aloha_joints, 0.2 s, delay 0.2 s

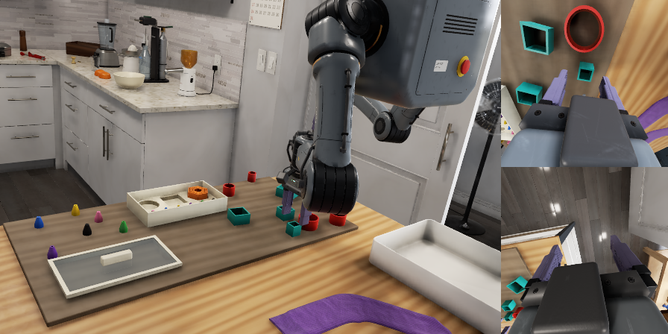R joints 22 3 20 89 -22 -99 1, 567 -378 184, 20 -5 -98, 0 -100 5, 94. L joints -32 22 -31 129 -5 -90 -48, 175 135 72, 0 0 -100, -100 2 0, 63. Torso joints 621. Base. Camera -602 975 608, 72 -61 -34, -61 -78 11
[-0.562, 0.390, -0.541, 2.251, -0.091, -1.579, -0.843, 0.67, 0.385, 0.049, 0.346, 1.548, -0.382, -1.732, 0.022, 1.00, 0.621, 0.000, 0.000, 0.000]

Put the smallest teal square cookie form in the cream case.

[-0.546, 0.399, -0.556, 2.170, -0.096, -1.506, -0.829, 0.55, 0.385, 0.049, 0.347, 1.548, -0.382, -1.732, 0.021, 1.00, 0.621, 0.000, 0.000, 0.000]
